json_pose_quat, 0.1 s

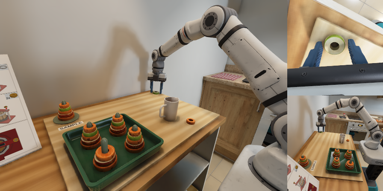R 692 -130 28, 0 0 -100, -87 -50 0, 50. Base. Camera 120 501 306, 69 -63 -34, -66 -75 4
{"arm": {"position": [0.692, -0.130, 0.028], "rotation": [0.001, -0.865, 0.502, 0.002], "gripper": 0.050}, "base": [0.000, 0.000, 0.000]}

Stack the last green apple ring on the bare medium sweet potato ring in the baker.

{"arm": {"gripper": 0.036}}
